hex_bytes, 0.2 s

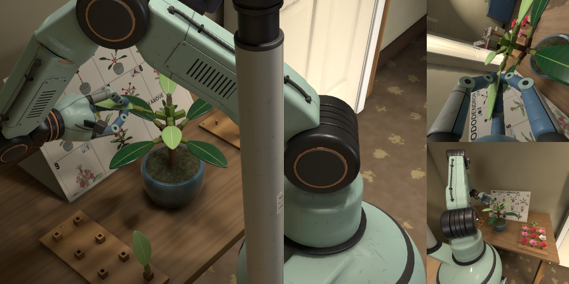R -182 771 976, 70 26 66, -32 95 -3, 0, tips 0 -9 146, 5 4 145, -5 4 145. Base. Camera 1016, 0 66 75, 100 0 0

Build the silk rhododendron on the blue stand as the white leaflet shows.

83B803846800800800DF1800800800800800800800800800800800800
